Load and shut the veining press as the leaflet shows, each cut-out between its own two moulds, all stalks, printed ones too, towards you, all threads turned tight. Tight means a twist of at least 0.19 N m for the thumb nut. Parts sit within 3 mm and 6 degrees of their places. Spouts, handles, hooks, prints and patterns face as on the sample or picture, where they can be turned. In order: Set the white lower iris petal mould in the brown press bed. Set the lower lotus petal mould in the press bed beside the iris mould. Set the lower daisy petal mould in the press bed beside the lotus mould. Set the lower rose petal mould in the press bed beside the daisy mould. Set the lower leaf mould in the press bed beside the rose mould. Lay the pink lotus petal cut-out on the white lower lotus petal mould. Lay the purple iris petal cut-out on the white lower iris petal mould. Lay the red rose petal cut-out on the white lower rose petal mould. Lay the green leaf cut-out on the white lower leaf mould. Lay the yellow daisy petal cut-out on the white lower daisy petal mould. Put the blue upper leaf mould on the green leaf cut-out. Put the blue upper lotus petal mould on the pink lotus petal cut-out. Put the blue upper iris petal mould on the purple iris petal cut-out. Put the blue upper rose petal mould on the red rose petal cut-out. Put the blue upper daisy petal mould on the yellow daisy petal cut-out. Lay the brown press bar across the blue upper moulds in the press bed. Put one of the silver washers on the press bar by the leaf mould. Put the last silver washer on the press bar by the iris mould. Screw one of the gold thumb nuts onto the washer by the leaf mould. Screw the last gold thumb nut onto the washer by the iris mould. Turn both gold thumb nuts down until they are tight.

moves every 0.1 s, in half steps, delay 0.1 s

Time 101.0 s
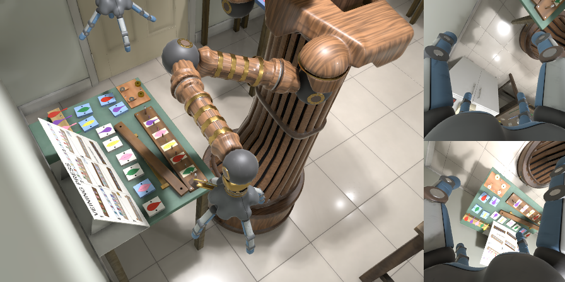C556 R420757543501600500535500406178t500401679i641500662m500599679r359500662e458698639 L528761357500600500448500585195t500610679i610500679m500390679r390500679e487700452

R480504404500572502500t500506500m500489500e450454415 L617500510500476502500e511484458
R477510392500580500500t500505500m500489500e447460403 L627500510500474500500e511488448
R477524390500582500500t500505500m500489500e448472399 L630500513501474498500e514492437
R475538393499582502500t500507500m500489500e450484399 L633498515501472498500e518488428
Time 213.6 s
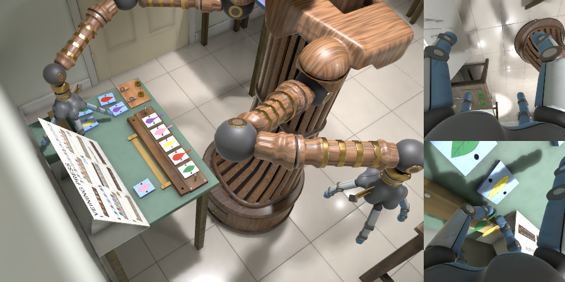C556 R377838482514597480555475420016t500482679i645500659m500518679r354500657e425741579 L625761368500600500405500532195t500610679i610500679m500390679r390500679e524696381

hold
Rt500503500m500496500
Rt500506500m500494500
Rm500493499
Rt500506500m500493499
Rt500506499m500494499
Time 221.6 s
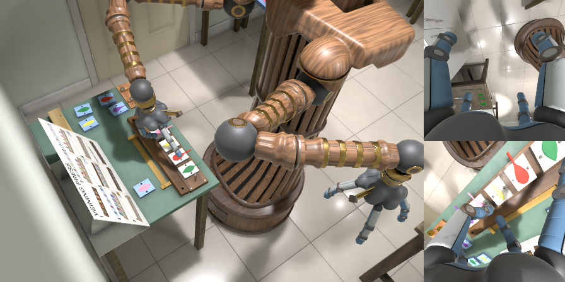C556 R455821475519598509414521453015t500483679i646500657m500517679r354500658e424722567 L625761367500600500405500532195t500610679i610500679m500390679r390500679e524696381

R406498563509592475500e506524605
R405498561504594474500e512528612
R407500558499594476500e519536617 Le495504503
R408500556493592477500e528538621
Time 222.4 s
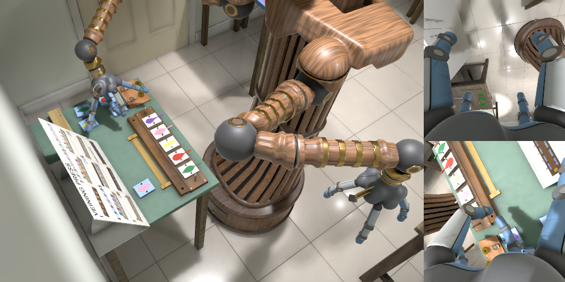C556 R415821497534583455451556566015t500483679i646500657m500517679r354500658e437736618 L625761368500600500405500532195t500610679i610500679m500390679r390500679e524696381

R383512510493524497500e494534483
R384520477e470530431
R396526448e461530402
R430530426e460532390
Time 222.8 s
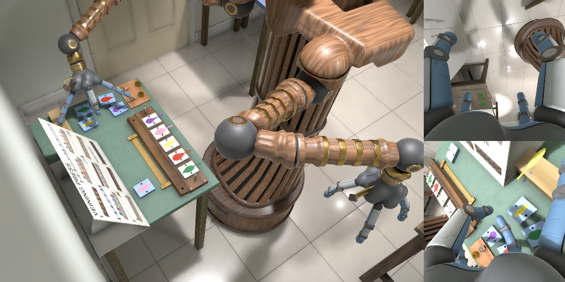C556 R390825494531580449460560569015t500483679i646500657m500517679r354500658e433743608 L625761368500600500405500532195t500610679i610500679m500390679r390500679e524696381

R458528417e471522400
R483522428
R498516447
R503508470
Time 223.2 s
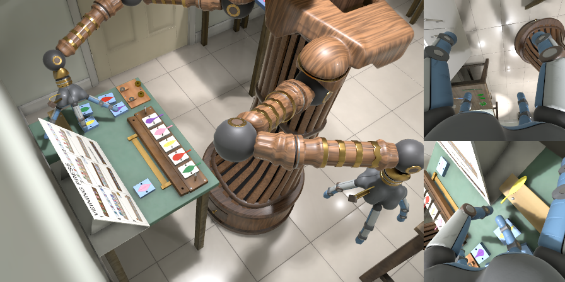C556 R383830479531581450459559569015t500483679i646500657m500517679r354500658e428748592 L625761368500600500405500532195t500610679i610500679m500390679r390500679e524696380

hold
hold
hold
hold
hold
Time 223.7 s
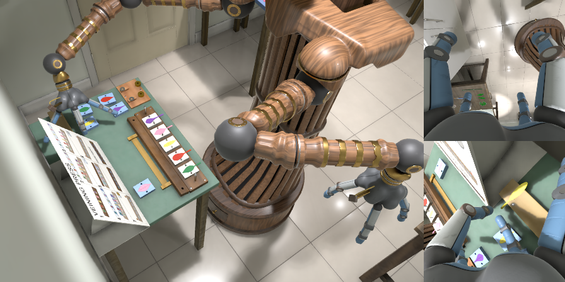C556 R383830478530581450459559569015t500483679i646500657m500517679r354500658e428748591 L625761368500600500405500532195t500610679i610500679m500390679r390500679e524696381

R496506491
R488516482
R487524480500502500500
R488526484
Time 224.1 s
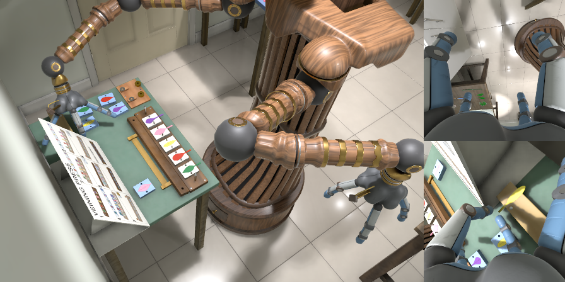C556 R381834475531581450459559570015t500483679i646500657m500517679r354500658e427750586 L625761368500600500405500532195t500610679i610500679m500390679r390500679e524696381

R494522493
R500516500
R502508501
hold
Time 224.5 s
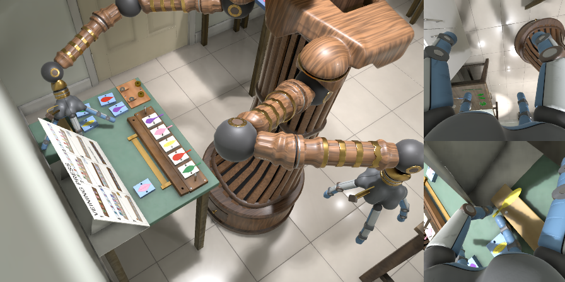C556 R380838474530581449459559570015t500483679i646500657m500517679r354500658e428753584 L625761368500600500405500532195t500610679i610500679m500390679r390500679e524696380

hold
Rt500503500m500497500
Rt500505500m500495500
Rt500506500m500495500
Rt500506500m500494500
Rt500506500m500494500
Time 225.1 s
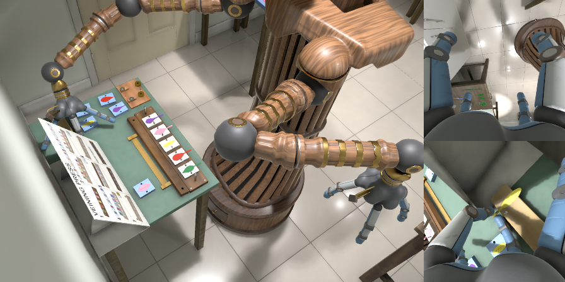C556 R380838474530581449459559570005t500489679i646500657m500513679r354500658e427753584 L625761368500600500405500532195t500610679i610500679m500390679r390500679e524696381

Rt500502499m500498499
R502496501t500502498i497500502m500496497r501500501
R502486501i496500504r502500502
R500476502i496500504m500497498r503500502
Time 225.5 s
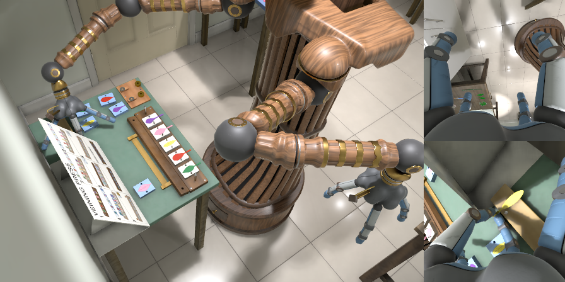C556 R380838474530581449459559570002t500490680i644500659m500512679r355500658e427753584 L625761368500600500405500532195t500610679i610500679m500390679r390500679e524696381

R500472500i496500504e496482493
R502476500i498500501r501500501
R502486501r503500502
hold
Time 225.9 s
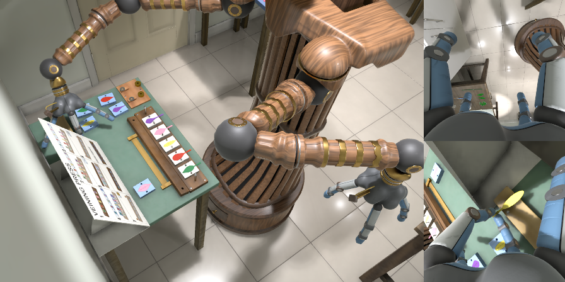C556 R380833474530581449459559570002t500490679i639500663m500512679r357500660e427749585 L625761368500600500405500532195t500610679i610500679m500390679r390500679e524696380

hold
hold
R511488520
R524478542
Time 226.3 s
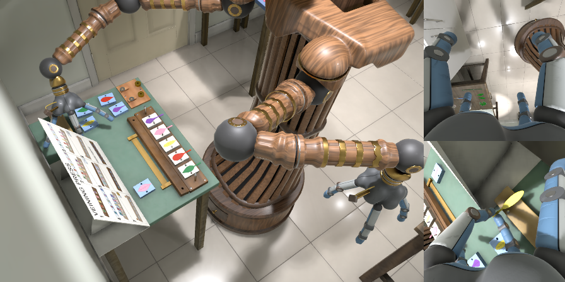C556 R381832475530581449459559570002t500490679i636500666m500512679r361500663e427749587 L625761368500600500405500532195t500610679i610500679m500390679r390500679e524696380

R549468563500500502500
R576466571502498501500e522462594
R599468565504498501500e525456591
R616474549504498501500e526458578
